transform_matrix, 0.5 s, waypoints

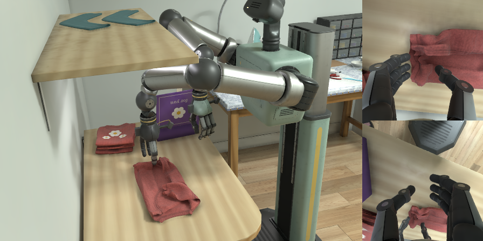R 332 -27 98, 0 0 -100, -41 91 -1, 30, tips 0 -25 145, 23 23 147, 0 23 146, -23 22 147. L 545 14 50, 0 -2 -100, -5 100 -2, 51, tips 0 35 145, 23 -33 147, 0 -34 146, -23 -34 147. Base. Camera 708 1235 750, -21 -89 -41, -97 25 -5
right matrix: -0.911 -0.412 0.005 0.332 -0.412 0.911 -0.005 -0.027 -0.002 -0.006 -1.000 0.098; gripper: 0.030; thumb: 0.000 -0.025 0.145; index: 0.023 0.023 0.147; middle: 0.000 0.023 0.146; ring: -0.023 0.022 0.147
left matrix: -0.999 -0.047 -0.003 0.545 -0.047 0.999 -0.020 0.014 0.004 -0.019 -1.000 0.050; gripper: 0.051; thumb: 0.000 0.035 0.145; index: 0.023 -0.033 0.147; middle: 0.000 -0.034 0.146; ring: -0.023 -0.034 0.147
base: 0.000 0.000 0.000

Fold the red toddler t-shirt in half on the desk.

right matrix: -0.911 -0.412 0.005 0.333 -0.412 0.911 -0.004 -0.027 -0.003 -0.005 -1.000 0.098; gripper: 0.031; middle: 0.000 0.024 0.147; ring: -0.023 0.022 0.146
left matrix: -0.999 -0.046 -0.003 0.544 -0.046 0.999 -0.021 0.011 0.004 -0.021 -1.000 0.020; thumb: 0.000 0.036 0.145; index: 0.023 -0.034 0.147
